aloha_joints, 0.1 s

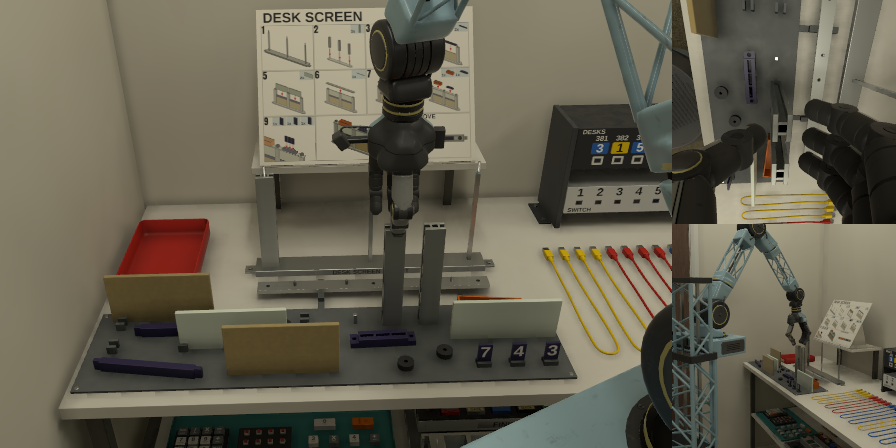R joints -2 27 -8 116 3 32 18, 660 -55 227, 8 -4 -100, 90 -43 9, 35, tips 0 -30 176, 30 28 178, 0 28 178, -30 27 178. Torso joints 566. Base. Camera -116 449 761, 76 -39 -52, -46 -89 -1
[-0.031, 0.478, -0.132, 2.022, 0.058, 0.557, 0.316, 0.23, 0.000, -0.030, 0.176, 0.030, 0.028, 0.178, 0.000, 0.028, 0.178, -0.030, 0.027, 0.178, 0.566, 0.000, 0.000, 0.000]

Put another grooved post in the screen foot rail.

[-0.027, 0.507, -0.127, 2.028, 0.064, 0.524, 0.312, 0.18, 0.000, -0.028, 0.176, 0.030, 0.026, 0.178, 0.000, 0.026, 0.178, -0.030, 0.025, 0.178, 0.566, 0.000, 0.000, 0.000]
